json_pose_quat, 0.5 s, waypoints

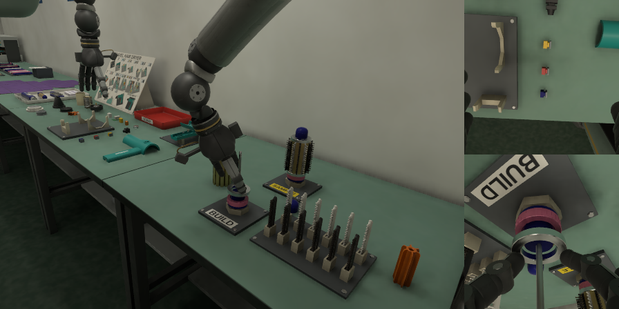R 414 -276 82, 39 -23 -89, 50 87 0, 32, tips 0 -25 145, 23 79 144, 0 25 146, -23 78 145. L 402 437 182, 0 0 -100, 0 -100 0, 126, tips 0 76 145, 23 -74 147, 0 -74 147, -23 -74 147. Base. Camera -48 -697 404, 67 64 -38, 70 -71 4
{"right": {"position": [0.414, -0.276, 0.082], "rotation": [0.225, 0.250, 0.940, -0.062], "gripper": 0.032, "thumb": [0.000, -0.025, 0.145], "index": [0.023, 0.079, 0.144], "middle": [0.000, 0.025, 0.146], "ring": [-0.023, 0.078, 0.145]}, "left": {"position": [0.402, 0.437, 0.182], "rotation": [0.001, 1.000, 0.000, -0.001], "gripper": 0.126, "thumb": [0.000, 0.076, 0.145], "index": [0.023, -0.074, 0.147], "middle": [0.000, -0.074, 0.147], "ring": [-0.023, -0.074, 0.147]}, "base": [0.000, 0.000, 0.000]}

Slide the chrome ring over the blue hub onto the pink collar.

{"right": {"position": [0.414, -0.276, 0.071], "gripper": 0.018, "thumb": [0.000, -0.014, 0.141], "index": [0.023, 0.079, 0.145], "middle": [0.000, 0.008, 0.141]}, "left": {"position": [0.401, 0.437, 0.182], "rotation": [0.001, 1.000, 0.000, 0.000]}}
